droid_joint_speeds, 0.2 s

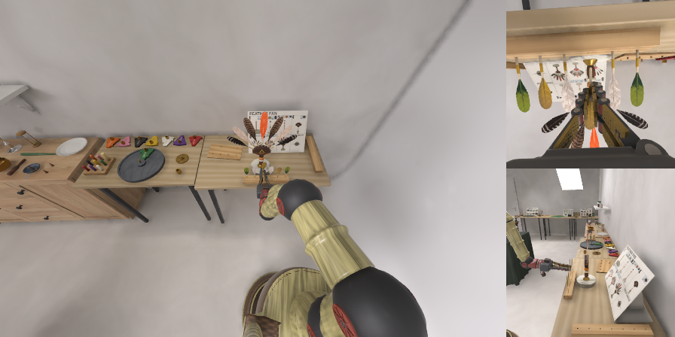R joints -28 11 82 72 17 -66 -3, 664 254 115, 96 21 -17, -21 98 1, 5. Torso joints 255. Base. Camera 53 209 939, 61 11 -79, 17 -98 0

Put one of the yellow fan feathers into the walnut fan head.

[0.18, -0.52, -0.08, 0.35, -0.34, 0.27, 0.70, 1.00, -0.002, 0.000, 0.000, 0.00]
